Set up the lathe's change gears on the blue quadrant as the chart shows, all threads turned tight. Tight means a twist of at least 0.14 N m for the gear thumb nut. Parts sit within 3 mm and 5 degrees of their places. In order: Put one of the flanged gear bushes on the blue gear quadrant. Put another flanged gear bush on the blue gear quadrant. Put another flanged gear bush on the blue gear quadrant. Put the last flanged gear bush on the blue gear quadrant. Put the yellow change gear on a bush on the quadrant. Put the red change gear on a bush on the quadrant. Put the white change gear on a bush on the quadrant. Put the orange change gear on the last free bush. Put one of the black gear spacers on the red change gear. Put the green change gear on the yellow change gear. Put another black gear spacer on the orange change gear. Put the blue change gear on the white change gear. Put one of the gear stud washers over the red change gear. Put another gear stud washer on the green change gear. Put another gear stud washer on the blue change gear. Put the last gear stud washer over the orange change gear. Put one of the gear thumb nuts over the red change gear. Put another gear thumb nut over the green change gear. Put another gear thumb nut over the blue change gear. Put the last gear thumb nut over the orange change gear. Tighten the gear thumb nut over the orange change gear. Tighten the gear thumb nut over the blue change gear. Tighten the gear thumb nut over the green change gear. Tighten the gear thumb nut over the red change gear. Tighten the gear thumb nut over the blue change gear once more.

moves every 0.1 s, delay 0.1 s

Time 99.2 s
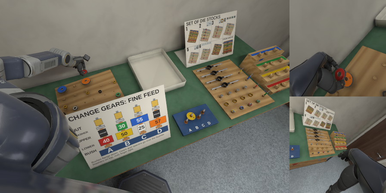C555 R632566286500600500540500592096t515488623i521606624m504606625r487607622l472604602e624568205 L409649405500600500511500401020t515478624i516430625m507456564r490459557l478459552e398559311 E524556

L550483507500501499500m500499499r499498499e513491515
L550485506500501499500e513498514
L551486504e516495516
L551487503e519492518
L551487502e521492518
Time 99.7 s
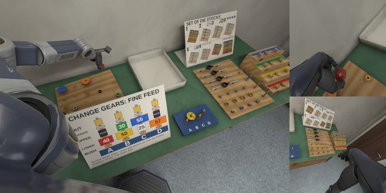C555 R632566286500600500540500592096t515488623i521606624m504606625r487607622l472604602e624568205 L437640409501600500510500400021t516478624i516430625m507455563r490457556l478458551e405552320 E524556

L552489499e523493518
L552490497
L552491496500499500500
L552492494500498500500e530498518
L551493492e531498517
